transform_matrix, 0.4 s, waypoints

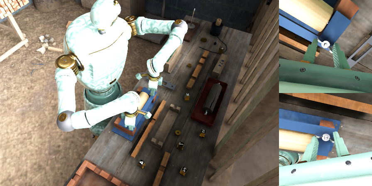R 530 -195 899, 0 0 -100, 62 -78 0, 35. L 470 46 899, 0 0 -100, -54 84 0, 35. Base. Camera 898 -533 1833, -41 44 -80, 74 68 0
right matrix: 0.782 0.623 0.001 0.530 0.623 -0.782 -0.005 -0.195 -0.002 0.004 -1.000 0.899; gripper: 0.035
left matrix: -0.841 -0.541 -0.003 0.470 -0.541 0.841 -0.001 0.046 0.003 0.000 -1.000 0.899; gripper: 0.035
base: 0.000 0.000 0.000

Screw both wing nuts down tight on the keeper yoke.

right matrix: 0.636 0.772 0.001 0.530 0.772 -0.636 -0.004 -0.195 -0.002 0.004 -1.000 0.921; gripper: 0.040
left matrix: -0.707 -0.708 0.004 0.470 -0.708 0.707 -0.002 0.046 -0.001 -0.004 -1.000 0.922; gripper: 0.040
base: 0.000 0.000 -0.001
